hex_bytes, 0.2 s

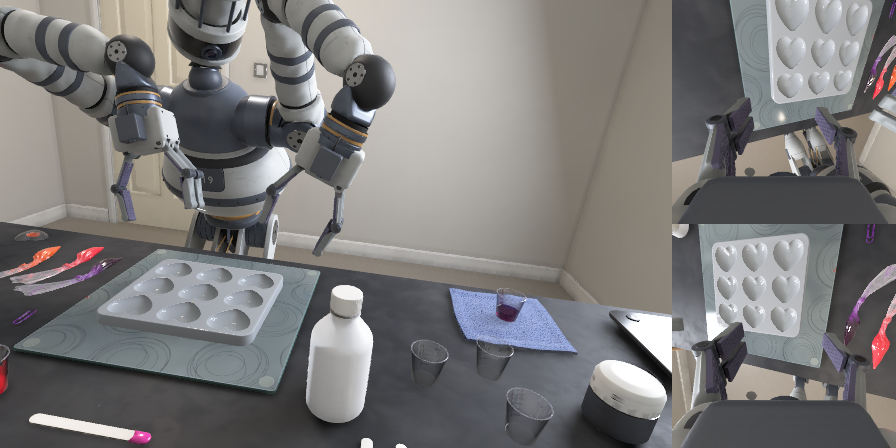R -253 197 585, 27 92 -27, -96 29 5, 96. L -44 200 555, -37 93 4, -92 -37 10, 81. Camera 307, 3 32 95, 100 -9 0

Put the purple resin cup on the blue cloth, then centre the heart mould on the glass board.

7807EA7547E980B7F800076882277581380481000D
